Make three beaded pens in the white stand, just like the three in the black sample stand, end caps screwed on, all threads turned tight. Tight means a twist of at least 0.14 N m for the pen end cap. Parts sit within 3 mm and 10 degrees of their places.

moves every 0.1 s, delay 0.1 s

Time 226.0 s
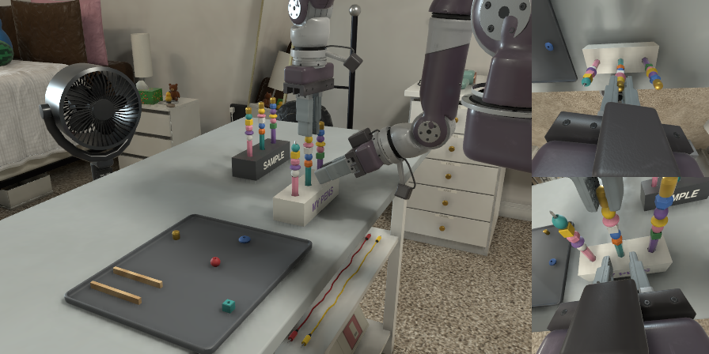C521 R525587486423550541547500588030e585491462 L519568490500600500581500559012e545460450

L501499500500554500500
L501499499500555500500
L501499499500555500500
L501499500500554500500
L501499500500554500500
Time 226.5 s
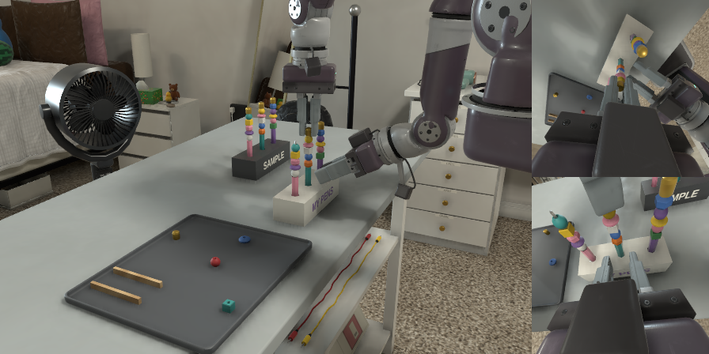C521 R525587486423550541547500588030e585491462 L519568490500600500591500459012e545459450

L501499500500554500500
L501499500500554500500
L501499500500554500500
L501499499500554500500
L501499499500554500500
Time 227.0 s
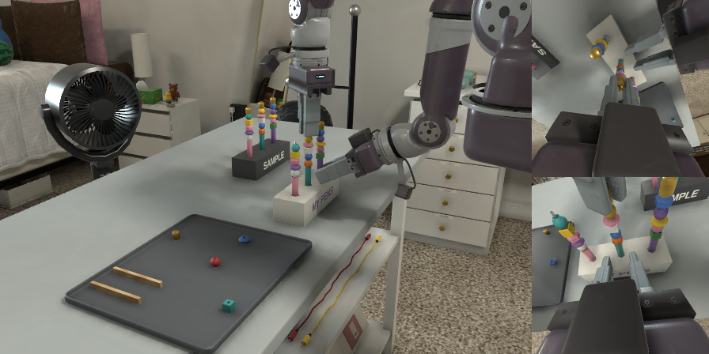C521 R525587486423550541547500588030e585491462 L519568490500600500512500401012e545459450

L501499500500543500500
L501498500500521500500
hold
hold
hold
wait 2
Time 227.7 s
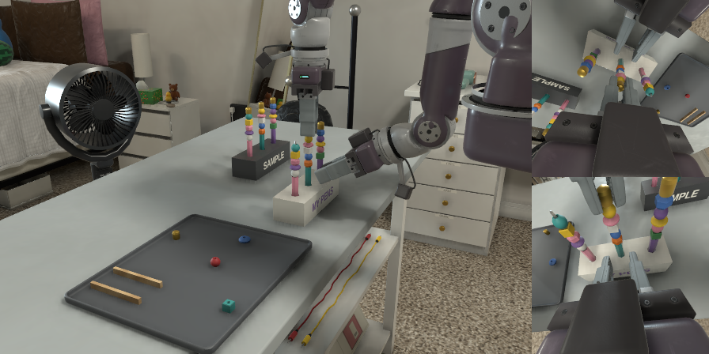C521 R525587486423550541547500588030e585491462 L519568490500600500473500404012e545459450

L501498499
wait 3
R494501503500500499500 L501499499500477500510
R487503506 L501499499500454500500
R488503507 L501500500500446500500
R492502505 L501500500499446500500
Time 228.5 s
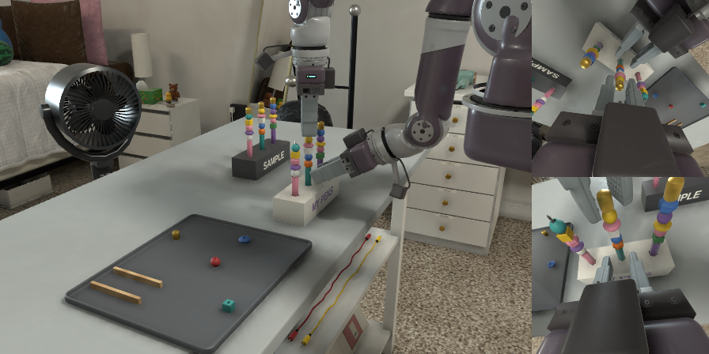C521 R522588488424550541547500588030e583493464 L519568489500600501518501402022e545459449

R494502503 L501499500499446500500
R495502502 L501498500500446501500
L501499499500445501500
L502499499500446500500
R501499500 L501499500500445500500
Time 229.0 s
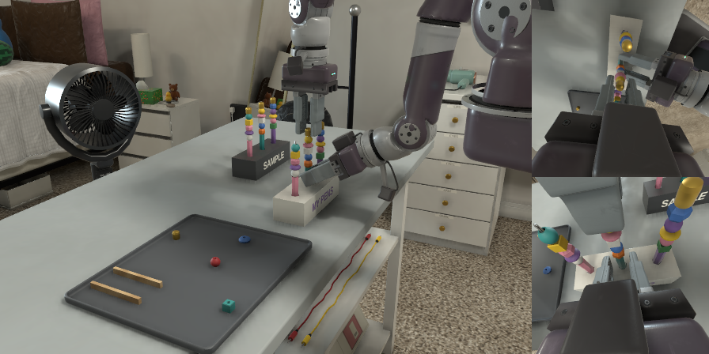C521 R519590489424550541547500588030e582494465 L519568490500600500594500466022e545459450

L501499500499446500500
L501499499499445500500
L501499500500446500500
L501499500500446501500
L501499499500446501500
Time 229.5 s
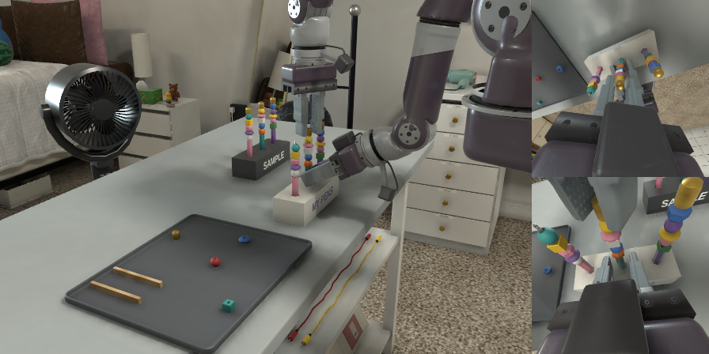C521 R519590489424550541547500588030e582494465 L519568490500600500577500564022e545459450

L502499499500445500500
L501499500500445500500
R501499500 L501500500500445500500
L501500500500446501500
L501499500500446501500
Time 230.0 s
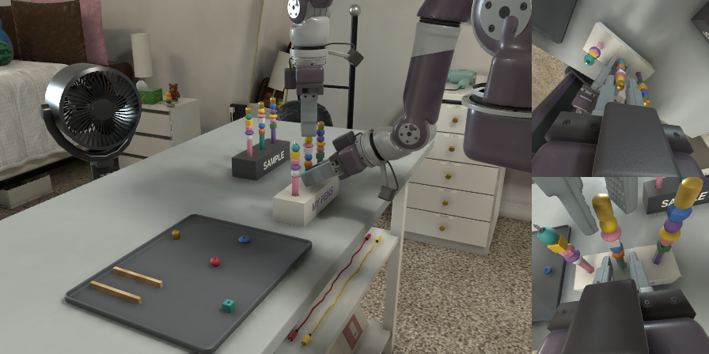C521 R519590489424550541547500588030e582494465 L519568489501600500482500598022e545460450

L501498500500446500500
L501499499500446500500
L501499500500446501500
L502499500500446501500
L502499500500450501500
